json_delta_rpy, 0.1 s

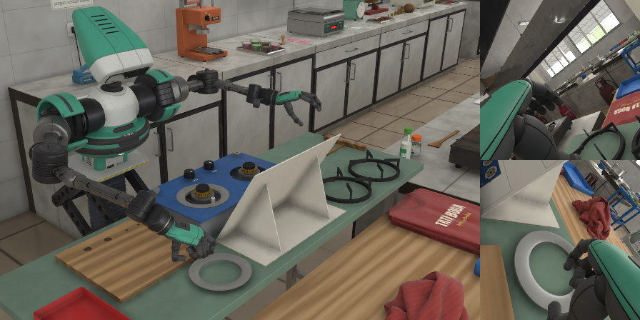R 702 -238 50, 8 11 -99, 67 73 13, 30, tips 16 16 107, 16 78 107, 6 44 74, -10 40 66, -21 39 60. L 545 514 226, 63 31 -71, -63 -33 -71, 73, tips 15 -3 125, 21 -91 126, 4 -91 125, -12 -91 122, -27 -91 108. Base. Camera 1598 -1089 872, -60 69 -40, 76 65 0

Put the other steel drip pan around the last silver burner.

{"right": {"position": {"x": 0.7, "y": -0.8, "z": -1.4}, "grip": 0.32}}
